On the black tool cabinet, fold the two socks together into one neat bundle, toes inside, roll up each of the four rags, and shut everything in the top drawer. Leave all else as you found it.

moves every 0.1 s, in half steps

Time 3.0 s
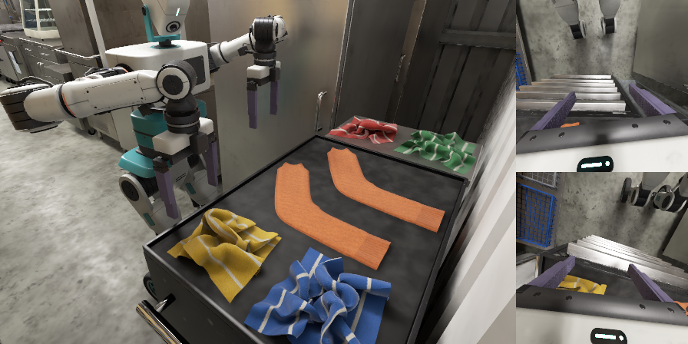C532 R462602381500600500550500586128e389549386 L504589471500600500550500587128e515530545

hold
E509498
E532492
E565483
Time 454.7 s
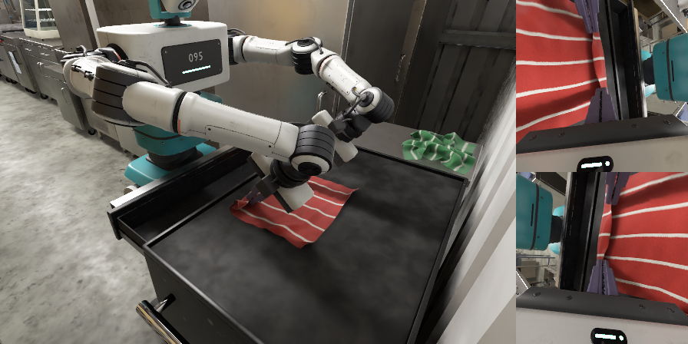C532 R496603382465576555561563452002e448535360 L519602411438575522440436548002e534539465

L506504495
R502500499497500500500
hold
R500500500 L502502499499500498500
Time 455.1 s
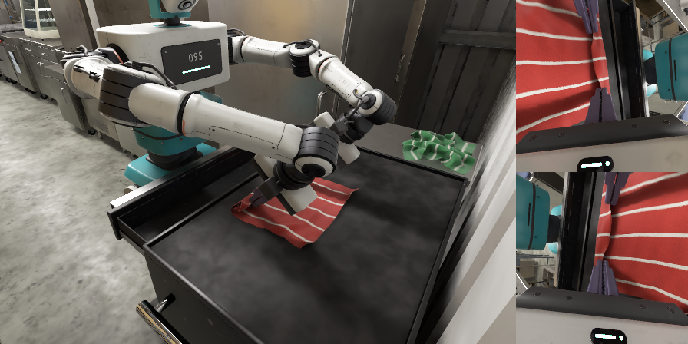C532 R497603381465576554561563451002e449535361 L520603410438575522440436548002e533540464

hold
R500500497499500498500 L500500500499500498500
R503502497497500497500 L502500499497500497500
R505502496495500494505 L506500498495500494505
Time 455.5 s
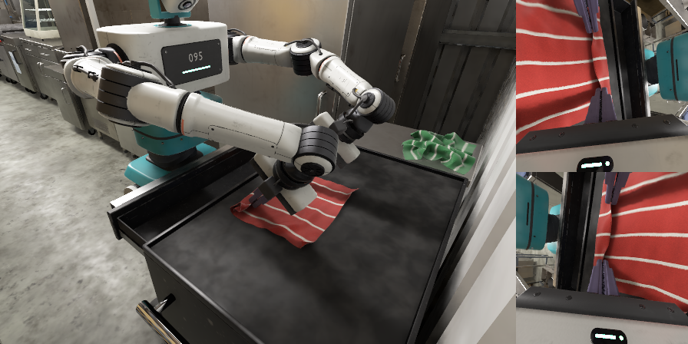C532 R497603381466577554561562451002e449535360 L520603410439577521439438549002e534539465

R506500495492500491500 L507500497492500491500
R508496494491500489513 L508496494491500489513
R508492494491500489500 L508494494491500489500
R509492492491500489506 L509492492491500489505e508472514
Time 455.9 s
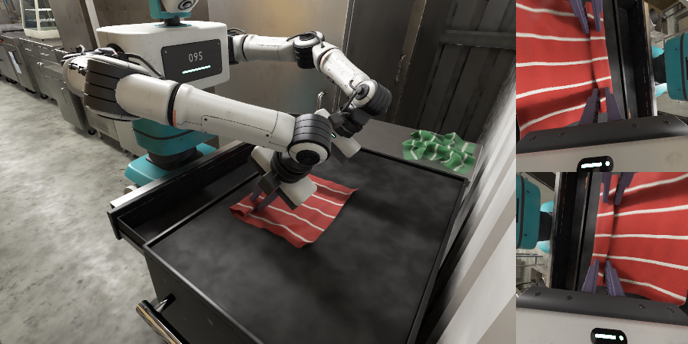C532 R499603380471582549565555448015e445531358 L522603409445582517435445552015e537535469

R511492491491500489500 L511492491491500489500e506470513
R512494490490500488500 L514492489490500488500
R516494487489500486500 L516494487489500486500
R514492489490500485503 L514492489489498486503
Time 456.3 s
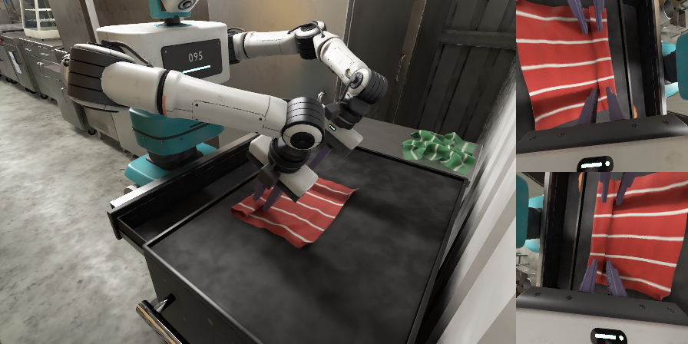C532 R502601378480589542571543444021e442527357 L525601407454588510430457556021e539529472

R509488492489500486500 L509490492489498486500
R505486496489500486503e471468493 L505486496489500486503
R503480497487500484500 L503480497487500484500
R502478499487500484503 L502478499487500484503
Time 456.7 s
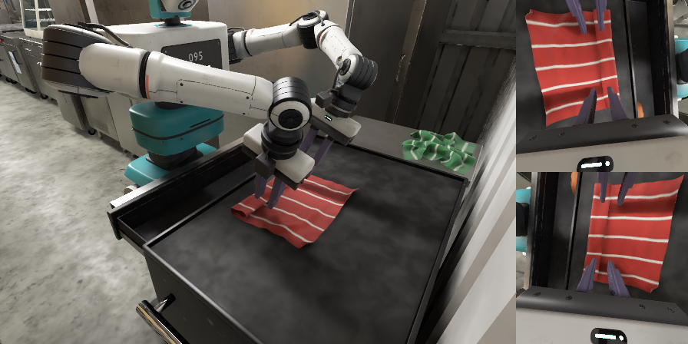C532 R503599376489593535574531441027e436521355 L526599406463593503426468559027e541522478

R498484501487500484500 L498484501487500484500
R492490506487500484503 L494490505487500484503
R483492511487500484500 L484492513487500484500
R474494518487500484504 L473492521486500486504
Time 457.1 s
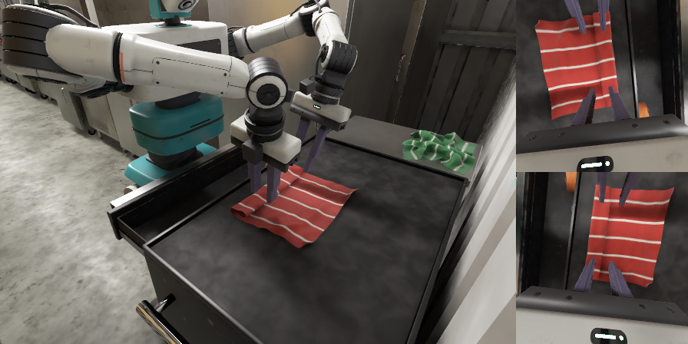C532 R501595378502597524578514438033e427515352 L525595407476597492422486561033e542514485

R466496528487500484500 L466494528486500486500
R465496530489500486500 L467496529489500486500
R469498525491500489500 L469498525491500489500
R480500516495500494500 L478500518495500494500
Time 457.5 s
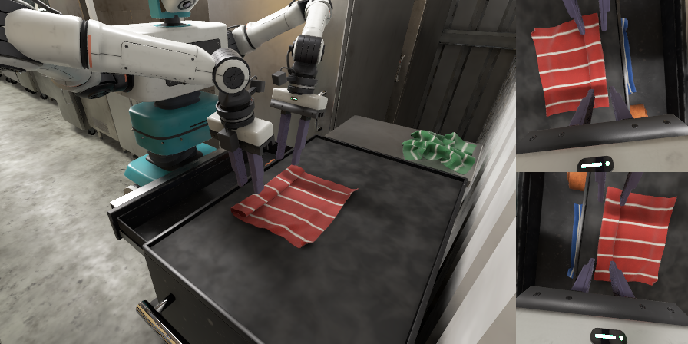C532 R494594384513598515578499438037e416511351 L517594413487598483421500562037e542507494

hold
R498500501500500500500
hold
hold
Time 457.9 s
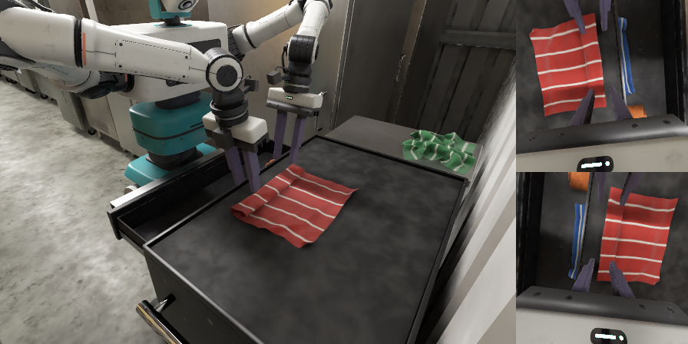C532 R493594384515598515578498438037e414511351 L516594413488598483421501562037e542506495

R502506499 L500506500
R503514497 L502514499499500498500
R503520497 L502522499e497500493
R503522497e504502499 L500524497
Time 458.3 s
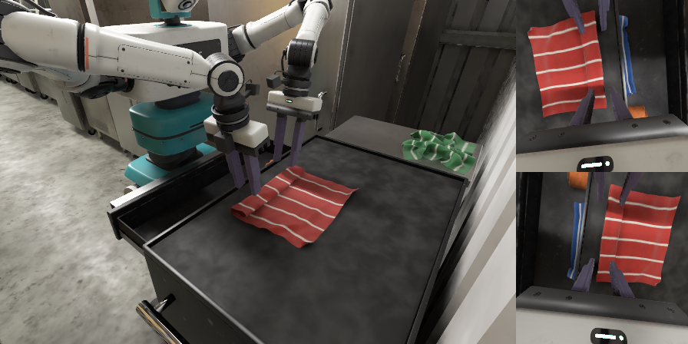C532 R494597384514598515578498438037e415512350 L517597413488598482421502562037e542506494

R502524499499500498500 L500526497
R502526499 L502528499
R502528499 L503526500
R500526500 L500524500
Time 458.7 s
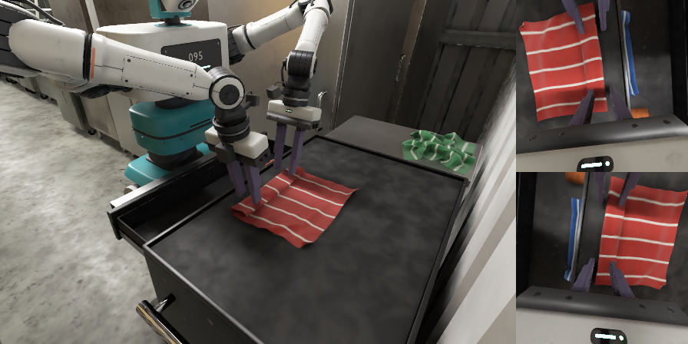C532 R494603384515598514578497438037e417514350 L517603413488598482421502562037e542509492

R500520500 L500522500
R500516500 L500516500
L500508500
hold
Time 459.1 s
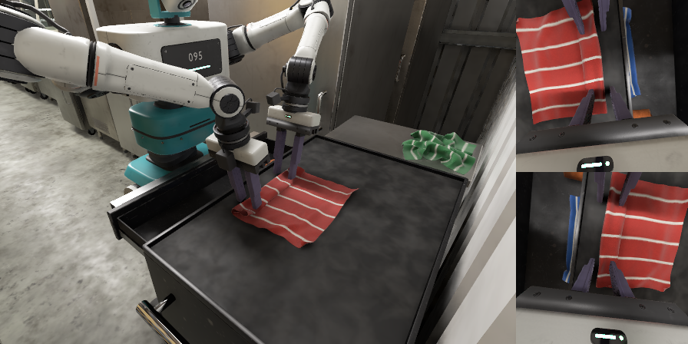C532 R494606384515598514578497438037e417515350 L517606413489598482421502562037e543510492

hold
hold
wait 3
R500500500500500500491 L500506500500500500491
R503500497 L503504497
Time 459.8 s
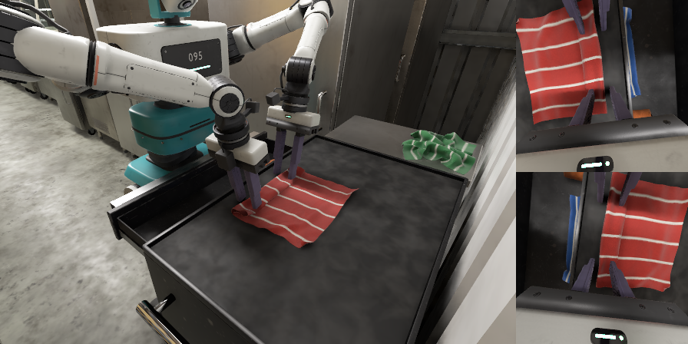C532 R494606384515598514578497438037e417515350 L517606413489598481421503562036e543510492

R506502495503500500483 L506504495500502500483
R508502494 L508504494
R507500492500500500490 L508504494501500502475
R508502494 L506506495
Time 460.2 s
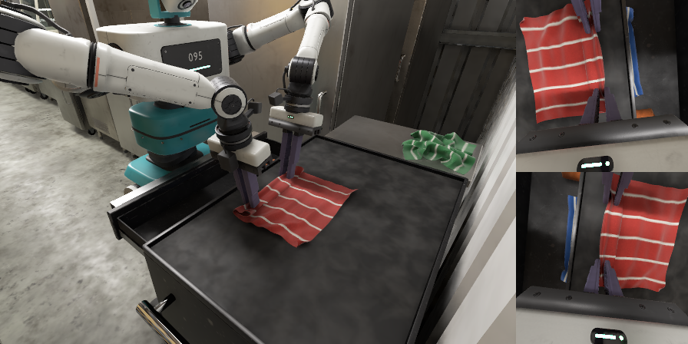C532 R495606382515598514578497438010e418516349 L518606411489598481422503562013e543511491

R508502494500500500495 L509506495502500499494
R508502494500500500495 L509504495502500499494
R508502491 L509506495
hold
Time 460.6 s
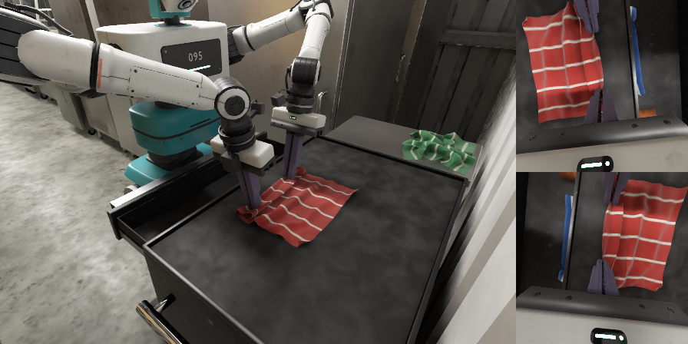C532 R497606381515598514578497438003e419516350 L520606410489598482422503562005e543511490

R502504499
hold
hold
hold
R489498506503500503500 L492498509503500503500
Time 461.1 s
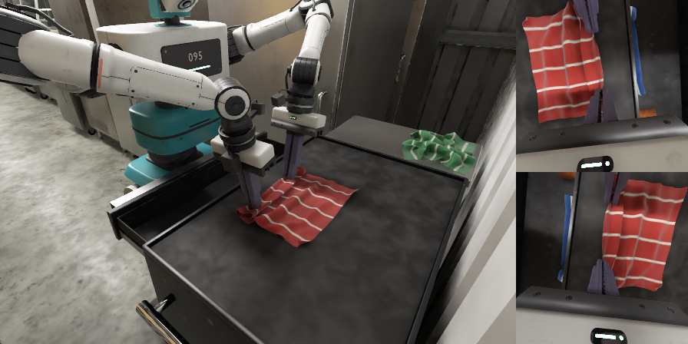C532 R497606381515598514578497438002e419516350 L520606411489598482422503562004e543511490

R475492517504500505500 L481492521504500505500
R461488531508500509500 L464486532508500509495
R454486539511500514500 L453484538513500513500
R464488529515500519500 L464486529517500517500
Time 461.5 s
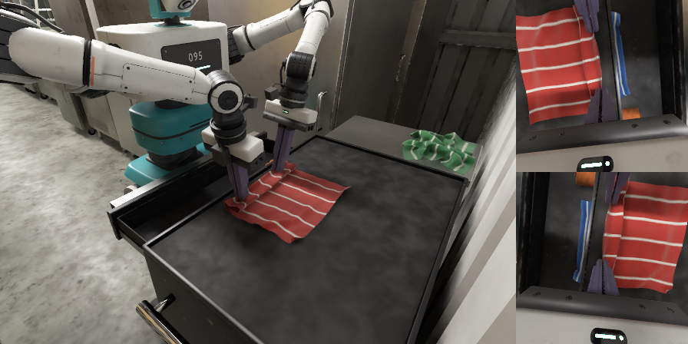C532 R488603388507598521578508438002e416516349 L511603417481598489422492562003e543510493

R481488515518500522500 L483488514516500520500
R494486505519500523500 L495486504519500523500
R500484500519500523500 L500484500520500525500
R502484499519500523500 L500484500519500523500
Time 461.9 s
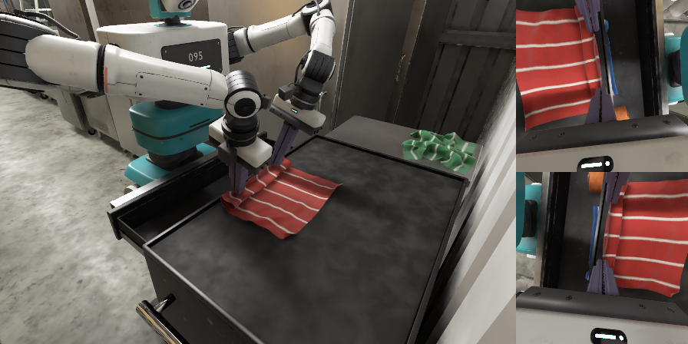C532 R487600389490593534575530440002e421518350 L510599418464593502425470559002e544516489

R503488500519500523500 L500488500519500523500
R504494499519500523500 L503494497519500523500
R508500494519500523500 L508500494519500523500
R513504487519500523500 L514504489519500523500
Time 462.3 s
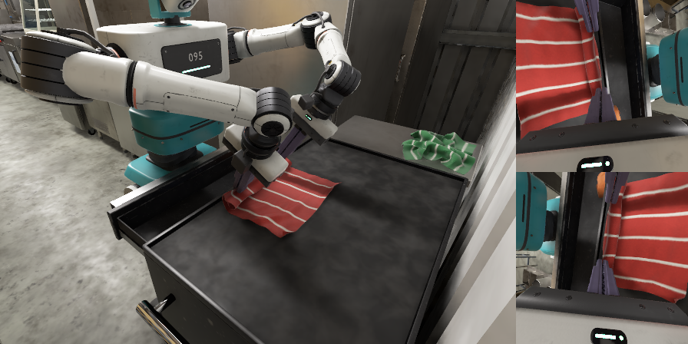C532 R488598388476585546568549445002e431523352 L511598418450585513431451554002e543524482

R520508484519500523500 L519508482518500522500
R527512479512500518500 L525512477514500517500
R531516475507500512500 L531516475509500511500
R530518476 L530520476
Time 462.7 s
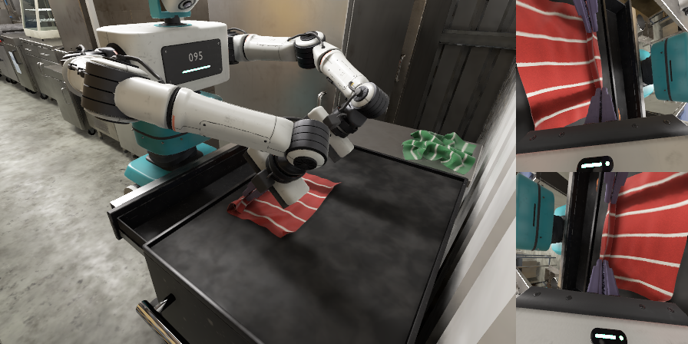C532 R494601383464575555560564452002e445532358 L517601413438575522440436548002e538535469

R525520480 L527520479
R516512487 L516512487
R505504496499500498500
hold
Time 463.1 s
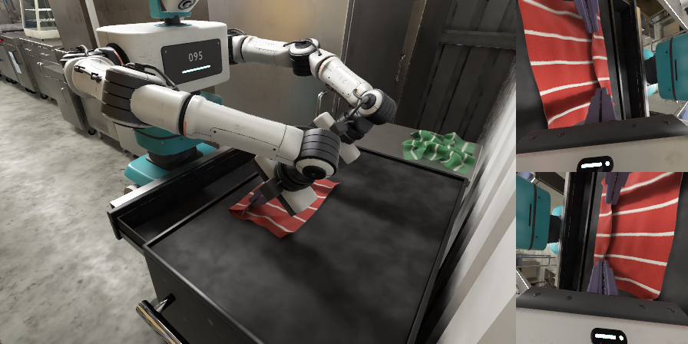C532 R497603381464575555560564452002e450536361 L520603410439576522439437548002e533539464

hold
R502504496497500497500 L504502499497500497500
R505504496495500494505e492482496 L506502498496500495510
R505502496494500492500e488478494 L505500496494500492506
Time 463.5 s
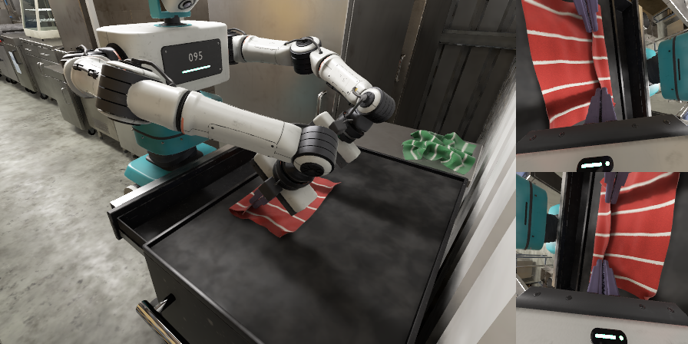C532 R498604381467578553562561450002e449534360 L521603410441578521438439550002e534538465

R506498495492500491513e485482491 L508498494492500491513
R508496494491500489500 L509496492491500489500
R509492492491500489508 L509494492491500489515e509470518
R511492491491500489500 L511490494491500489500
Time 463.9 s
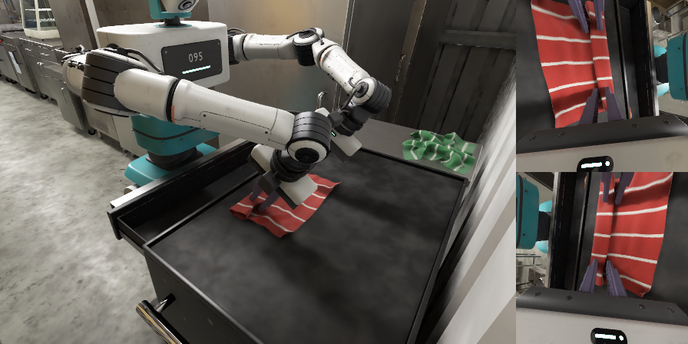C532 R499602379473584548566552447020e446530359 L523602409447584515433448553021e537533469

R512492490490500488500 L512492493491500489500
R514494489489500486500 L519494495490500488500
R516494487489500486503 L523494497489500486500
R511490491489500486500 L520492499489500486500
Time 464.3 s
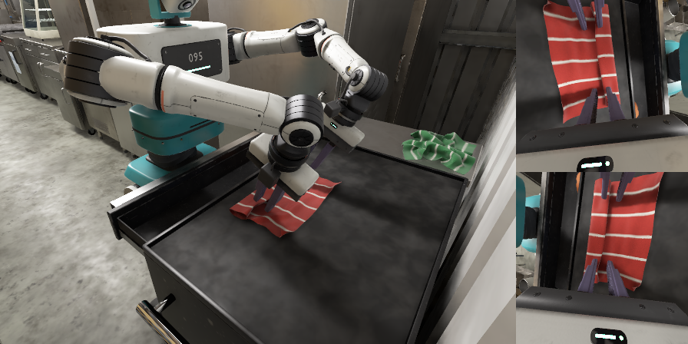C532 R502601377482590541571540443023e442526357 L527601408456589509428459557021e539528473

R508488494489500486503 L513488500489500486506
R505482496487500484500 L507482502487500484500
R502478499487500484503 L503478500487500484509
R498480501487500484500 L501480502486500486500
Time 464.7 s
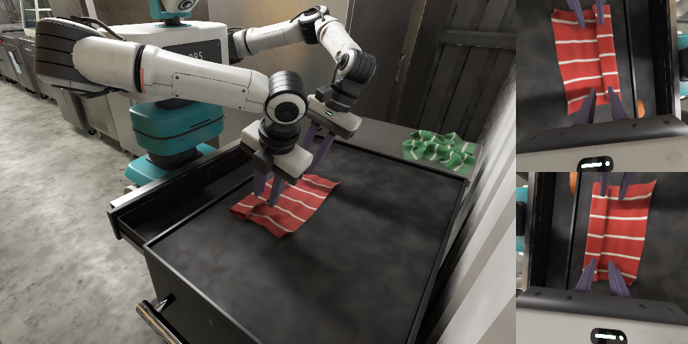C532 R503597376493595532575526440029e435520355 L528597408467594500425474560030e541520480

R497486503487500484504 L497486503487500484504
R488492507487500484500 L489490509487498484500
R477494513487500484503 L478494515487500484503
R465494520487500484500 L466494522487500484500
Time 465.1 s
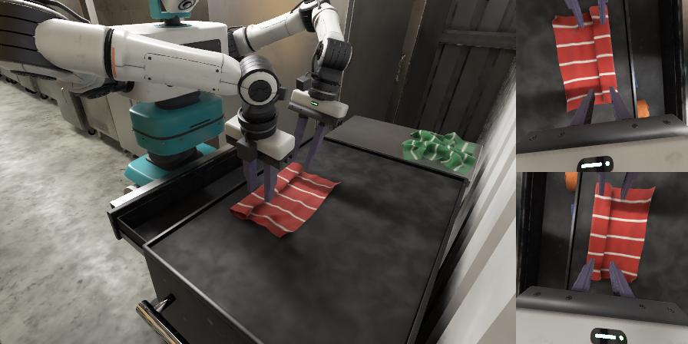C532 R500595378505597522578510438036e425515352 L525595410479597490422490562036e543513489

R459496525487500484500e440474492 L459494525487500484500e494454538
R463498524490500488500e448478496 L462498523490500488500e491460530
R469498519492500491500e463486499 L469500519492500491500e493472521
R485500510 L483500511e496486511
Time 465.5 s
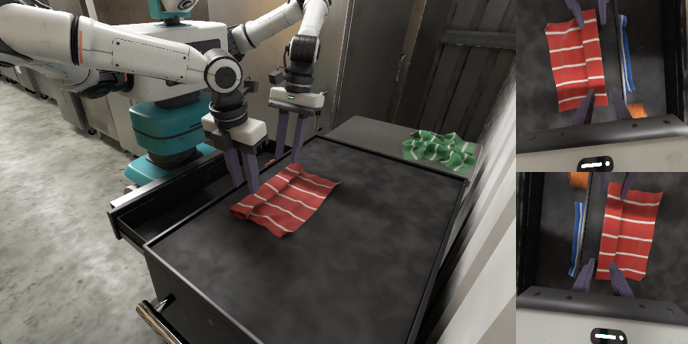C532 R492594383514598515578498437036e414510351 L517594415489598483422502562036e541505495

R495500504 L495500504500500500503
hold
hold
hold
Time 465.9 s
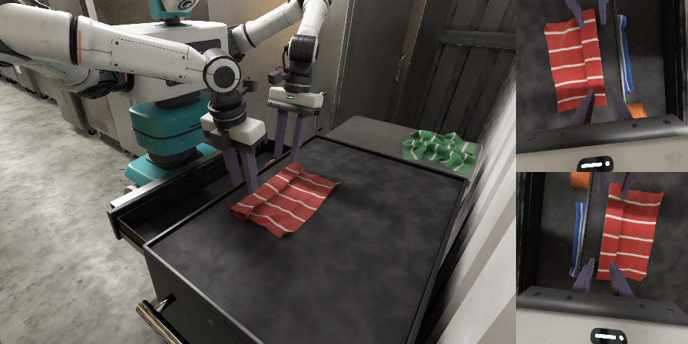C532 R492595383514598515578499437036e413510351 L517594415488598483421501562039e541504496

hold
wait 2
R500506497 L500506497
R500512497 L500514497
R500520497 L500520497499500498500
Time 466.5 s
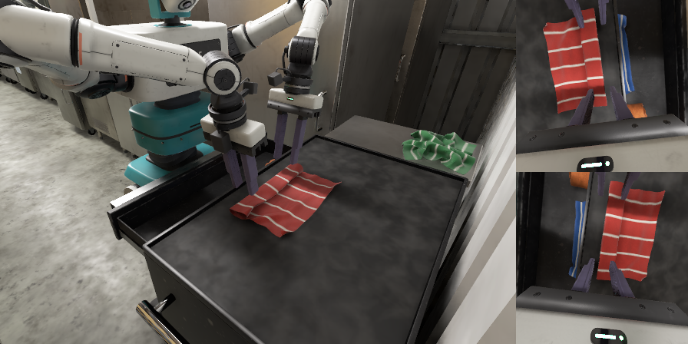C532 R492596383514598515578499437036e414511351 L517596415488598483421501562039e541505495

R499524498499500498500 L499524498
R499524498 L499526498
R499524498 L500528500
R500526500 L503528500
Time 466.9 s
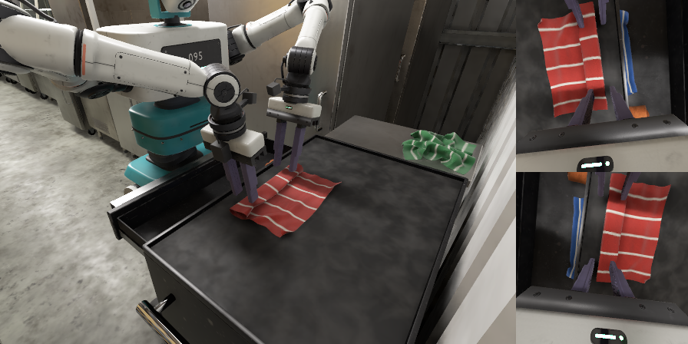C532 R492601383514598515578498437036e414513350 L517601414489598483421502562039e542507493

R500526500 L500526500
R500522500 L500520500
R502516499 L500516500
R500508500 L500510500
